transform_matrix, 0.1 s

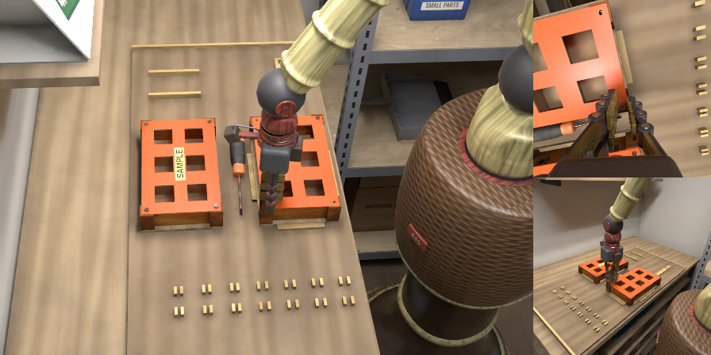R 472 -150 87, 0 0 -100, 55 84 0, 15. Base. Camera 978 623 1208, -35 -55 -75, -87 48 5
matrix: -0.835 0.550 0.002 0.472 0.550 0.835 -0.005 -0.150 -0.004 -0.003 -1.000 0.087; gripper: 0.015
base: 0.000 0.000 0.000

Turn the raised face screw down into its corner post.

matrix: -0.838 0.546 0.000 0.472 0.546 0.838 -0.004 -0.150 -0.002 -0.003 -1.000 0.087; gripper: 0.006
